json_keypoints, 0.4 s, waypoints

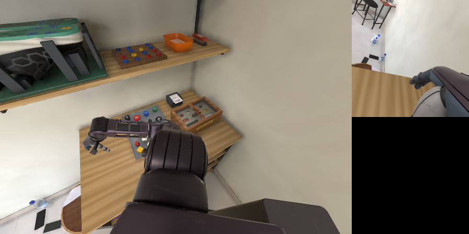R 466 -290 224, 0 0 -100, 100 0 0, 81, tips 13 -11 103, 20 89 104, 5 90 105, -8 33 56, -18 32 50. Base. Head -83 49. Camera 60 -81 754, 8 -65 -75, -99 -12 0
{"arm": {"points": [465.7, -290.5, 344.0, 415.3, -290.2, 224.1, 515.9, -290.2, 224.0], "thumb": [12.7, -10.6, 103.2], "index": [19.9, 88.9, 104.3], "middle": [5.2, 89.6, 105.3], "ring": [-8.4, 33.4, 55.8], "little": [-17.8, 32.4, 50.0]}, "base": [0.0, 0.0, 0.000], "head": [-1.448, 0.849]}

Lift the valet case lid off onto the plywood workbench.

{"arm": {"points": [448.1, -305.9, 341.4, 407.6, -301.8, 221.1, 490.4, -309.1, 221.8], "thumb": [12.6, 1.4, 104.2], "index": [19.9, 73.9, 105.3], "middle": [5.2, 77.6, 105.3], "ring": [-8.5, 34.2, 55.5], "little": [-17.2, 32.5, 50.3]}}
